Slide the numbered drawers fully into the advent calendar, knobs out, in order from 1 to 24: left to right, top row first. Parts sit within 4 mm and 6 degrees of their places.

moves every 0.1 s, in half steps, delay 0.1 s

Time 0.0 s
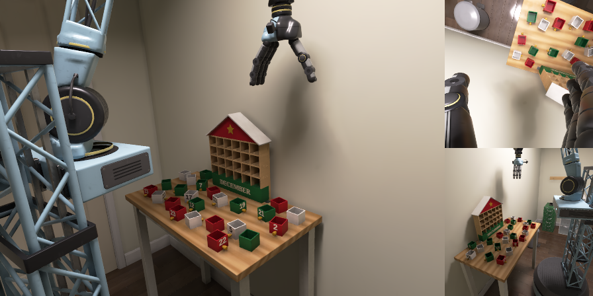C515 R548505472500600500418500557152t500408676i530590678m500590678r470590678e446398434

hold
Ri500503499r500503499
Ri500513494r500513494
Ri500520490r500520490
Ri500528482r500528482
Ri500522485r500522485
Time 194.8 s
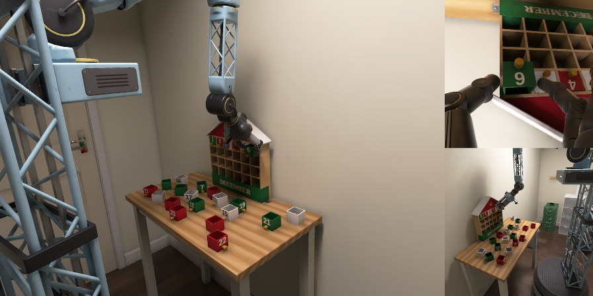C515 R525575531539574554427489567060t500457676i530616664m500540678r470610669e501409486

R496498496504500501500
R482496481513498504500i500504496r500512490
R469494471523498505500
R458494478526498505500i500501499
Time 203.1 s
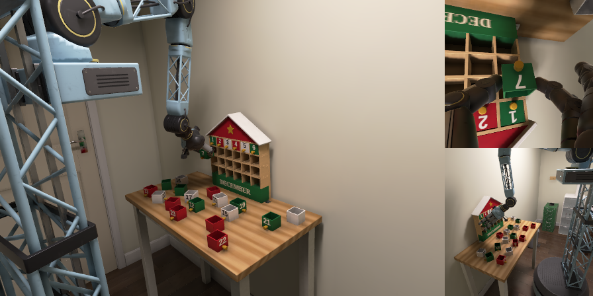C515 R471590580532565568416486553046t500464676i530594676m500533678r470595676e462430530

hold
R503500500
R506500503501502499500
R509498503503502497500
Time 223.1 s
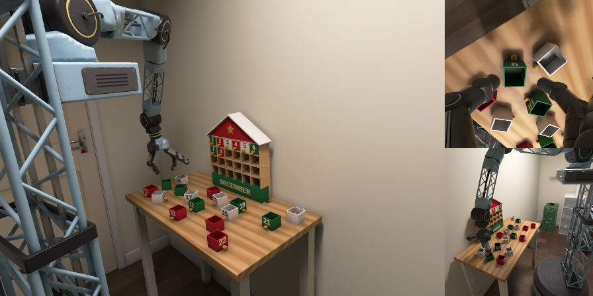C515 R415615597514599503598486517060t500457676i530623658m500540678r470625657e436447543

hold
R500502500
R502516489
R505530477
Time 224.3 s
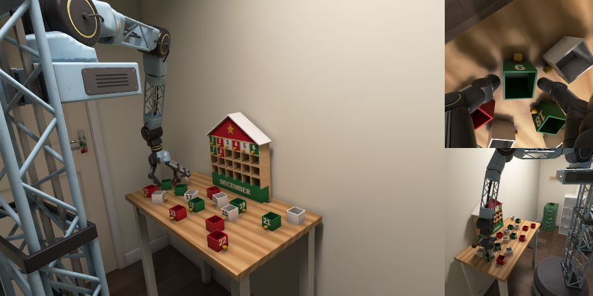C515 R416632592514599502598486517060t500457676i530623658m500540678r470625657e433461544

hold
hold
Rt500503500m500497500
Rt500505500m500495500
hold
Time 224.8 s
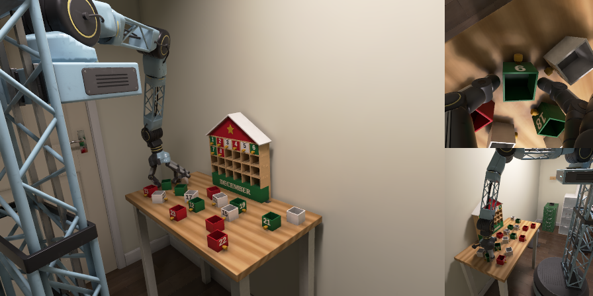C515 R416632593514599502598486517058t500458676i530623658m500539678r470625657e433461544

Rt500505500m500495500
Rt500505500m500496500
Rt500501500m500499500
Rt500502499i500499501m500496499r500497503
Ri500497503r500495505
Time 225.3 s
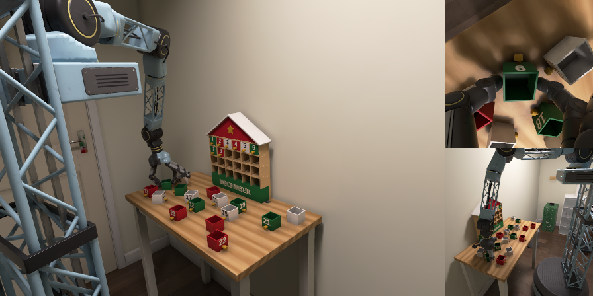C515 R416632593514599502598486517049t500463676i530623658m500535678r470625657e433461544

Rt500503499i500495504m500495499r500494505
Rr500495504
Ri500497503r500498502
Ri500495503
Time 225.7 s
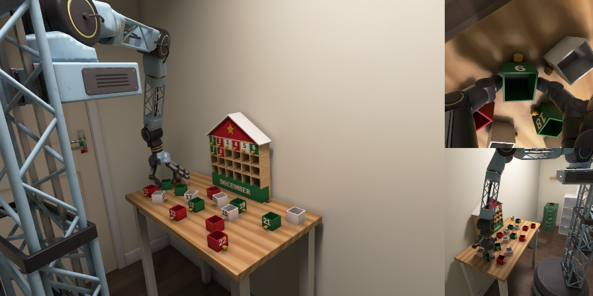C515 R416632593514599502598486517048t500463675i530618663m500534678r470616665e433461544

Ri500496503r500502499
R500486500t500506499i500498501m500493499r500499500
R500458500i500501499m500492498r500496503
R501430501500498500500i500500499r500495504
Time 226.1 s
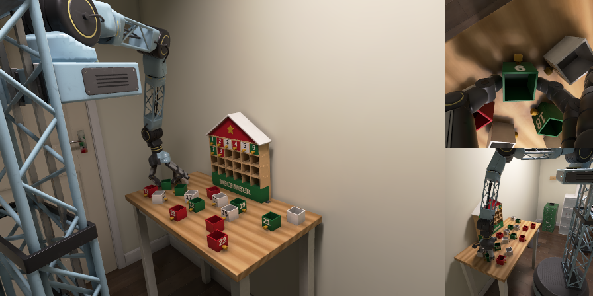C515 R416630593514599502598486517047t500463675i530611668m500534678r470614666e433458544

R506414500500496500500i500499500r500497502e512424492
R528420499500484500500m500492499r500498501e529428486
R567440502500462500500t500506499i500502499r500498501e561446478
R603468500500442500500r500496502e591468470
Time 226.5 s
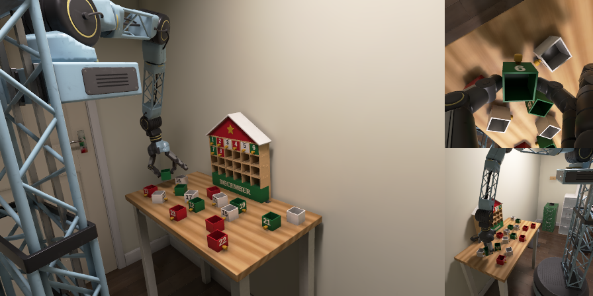C515 R419614593514599504596485525047t500464675i530604673m500533678r470609669e439443541

R620488502500432500500r500495503
R620504500501432501500r500494503
R613514501501438501500r500494503
R598526501501446501500
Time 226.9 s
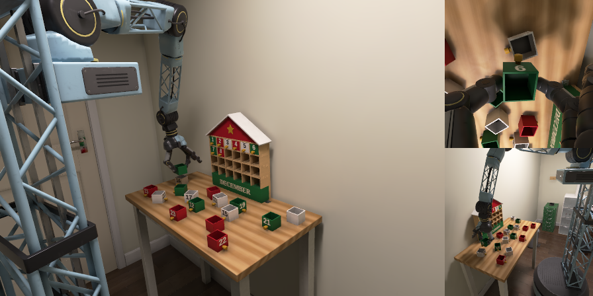C515 R443613593510599510574486566047t500464675i530608671m500534678r470603673e462444533

R568542500501462501500r500495502
R537554501503478500500
R516560501501490499500r500495502e499550504
R504560501
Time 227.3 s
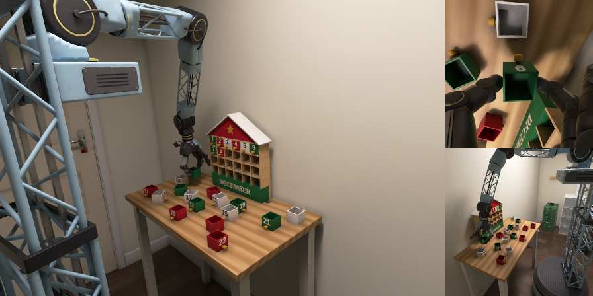C515 R455622594506599513556486582046t500464675i530608670m500534678r470598675e472455529

R500558500
R500546500
R500526500
hold
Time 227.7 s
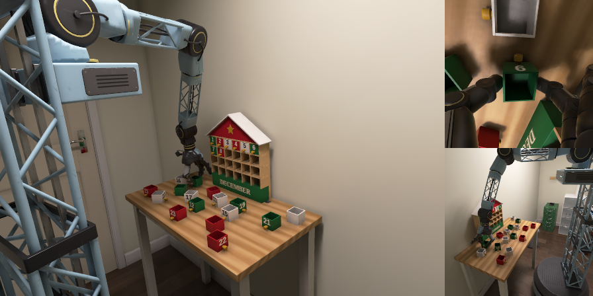C515 R455633594506599512556486582046t500464675i530608670m500534678r470595676e470464530

hold
hold
Rt500503500m500494499
Rt500501500m500499500
Rt500499500m500501500
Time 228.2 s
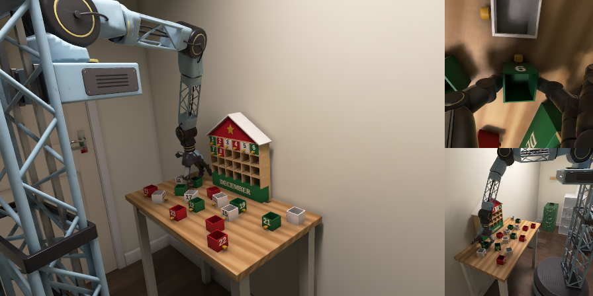C515 R455633594506599513556486582047t500464676i530608670m500534678r470595676e470464531

hold
Rt500499500m500501500
Rt500499500m500501500
Rt500496500m500504500
Rt500494500i500507495m500505500r500512494
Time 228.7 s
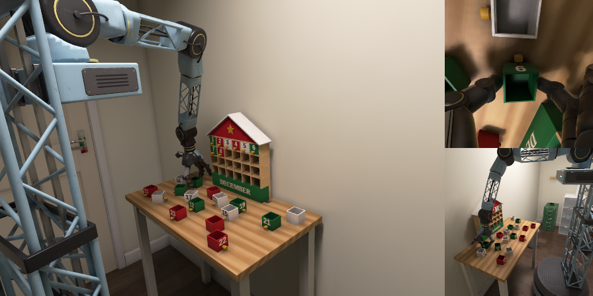C515 R455633594506599513556486582051t500462676i530608670m500536678r470595676e470464531

Rt500495500r500520489
Rt500497500i500513490r500520488
Rr500516489
Ri500509492r500511491
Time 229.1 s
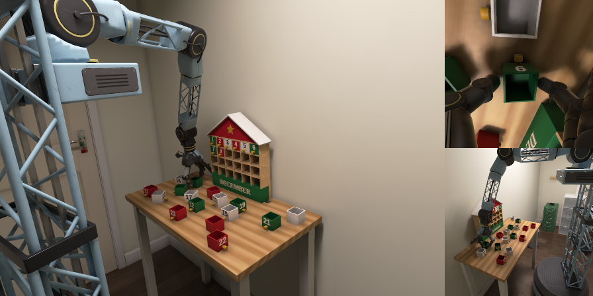C515 R455633594506599513556486582059t500458676i530619662m500540678r470616664e470464531

Rr500508493
Ri500504496
hold
R500492500
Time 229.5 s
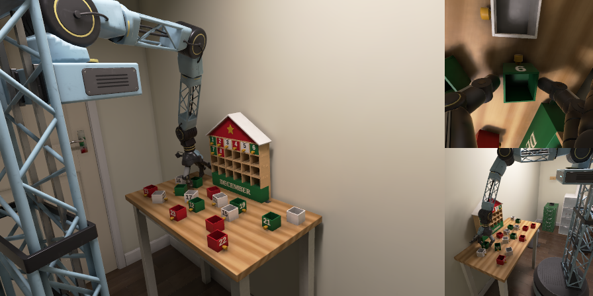C515 R455633594506599513556486582060t500458676i530620661m500540678r470624657e470464531

R500468500r500501499
R499442501497500497500
R493428502492500488500e471436514
R485434508486500476500e443446526
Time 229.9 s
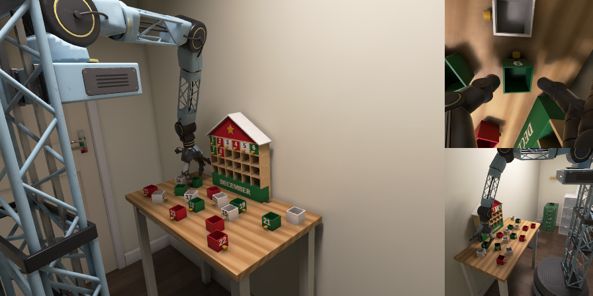C515 R455623594510599511555486582060t500458676i530620661m500540678r470624657e468455531

R474458514479500461500e408484543
R472480515473500453500e383522553
R471492517473500447500
R471494517472500444500
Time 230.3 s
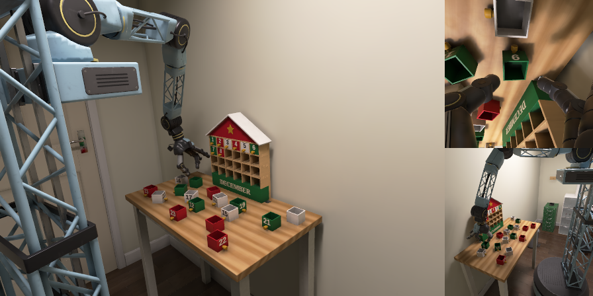C515 R451616597538592496551483585060t500458676i530620661m500540678r470625657e447455540

R472498512475500447500
R478498509480500457500
R487500505488500472500
hold
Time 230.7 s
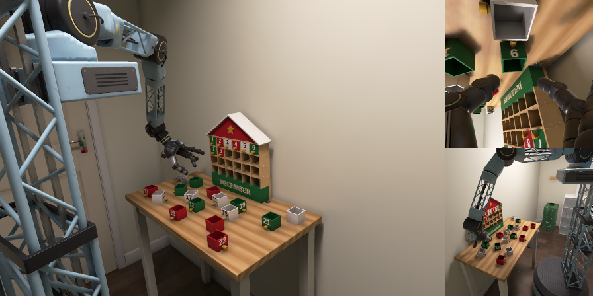C515 R447615598562577484546481587060t500458676i530620661m500540678r470625657e427468545

hold
hold
R501504499
R508516494500498497500
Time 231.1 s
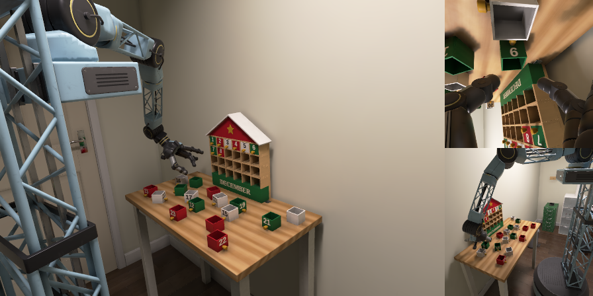C515 R447616599563576484545481587060t500458676i530620661m500540678r470625657e425469545

R519532488
R519542488
R515542495500498500500
R506544497
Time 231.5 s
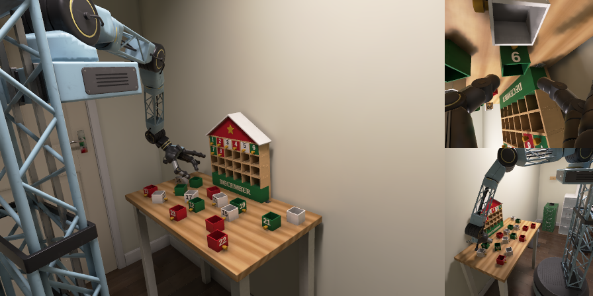C515 R451623597564575484544481588060t500458676i530620661m500540678r470625657e426476545

R503544497
R501542499
R501536501
R500522500
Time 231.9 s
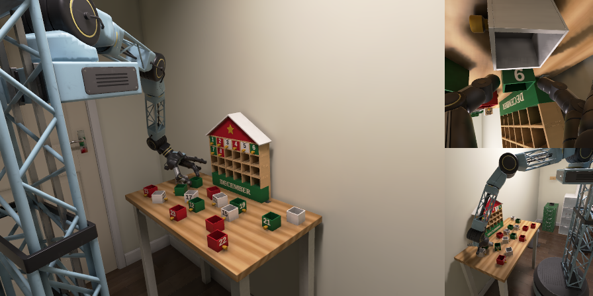C515 R451632597564575484544481588060t500458676i530620661m500540678r470625657e425485543

hold
R500500500
hold
Rt500501500m500498500
Rt500505500m500495500
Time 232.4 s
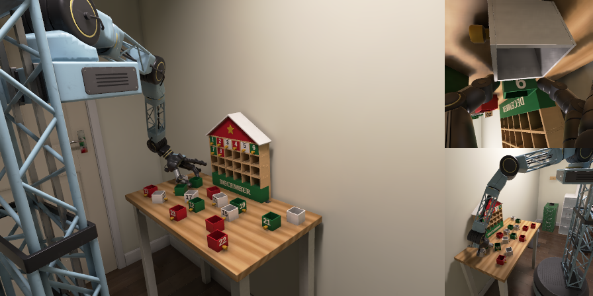C515 R451633597564575484544481588060t500458676i530620661m500540678r470625657e425486543

hold
Rt500505500m500495500
Rt500505500m500495500
Rt500501500m500499500
Rt500502500i500503497m500495499r500497503
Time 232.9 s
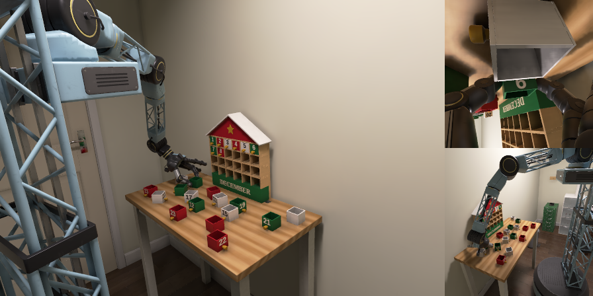C515 R451633597564575484544481588050t500462676i530620661m500535678r470625657e425486543

Ri500500499r500496504
Rt500503500i500499501m500494499r500494505
Ri500499500m500495499r500492506
Rt500504499i500501499r500492506
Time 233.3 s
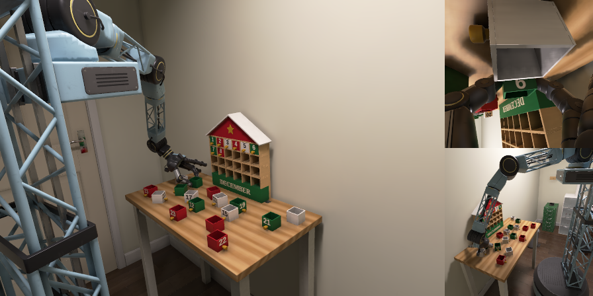C515 R451633597564575484544481588049t500462676i530617664m500534678r470618662e425486543

Rr500493505
Ri500495503r500495504
R500494500t500504499i500495503m500494499
R500470500t500508498i500494504m500487497r500497502e499466507
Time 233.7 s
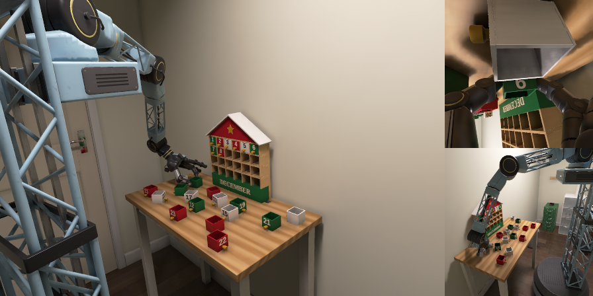C515 R451632597564575484544481588048t500463676i530613666m500534678r470612667e425486543

R500442500t500513497i500493505m500481495r500494504e505436510
R501420499500498500500i500492505m500480495r500492505e510412510
R505412491500494500500t500514497i500492505r500492505e514402508
R516422477499480499500i500492505m500481495r500493504e512396505
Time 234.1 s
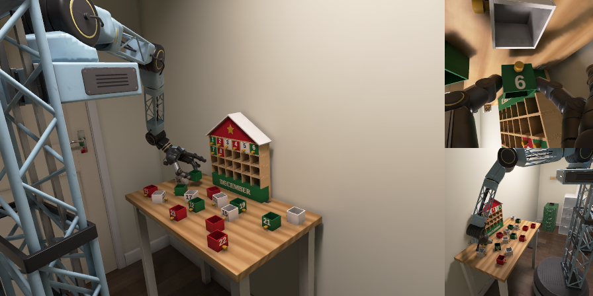C515 R452618596565575487541480589046t500463676i530605671m500533678r470605672e426469545

R527436459496466496500i500492504r500494503
R535448448497456494500
R537460442497452494500i500496502r500496502
R539468440495450493500i500497501r500496502e466424496
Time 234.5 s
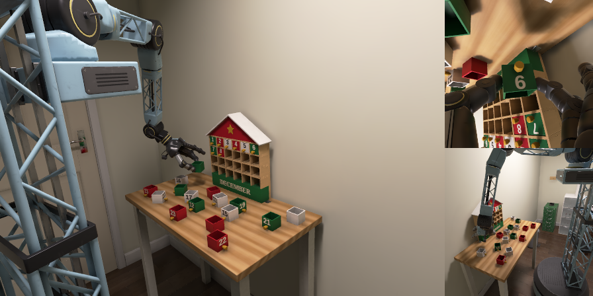C515 R458607587568573505513481597046t500464676i530598675m500533678r470599675e426448545

R539474443495452493500e463438496
R536474446497456494500e481450494
R538476448498458496500
R539480449500458494500
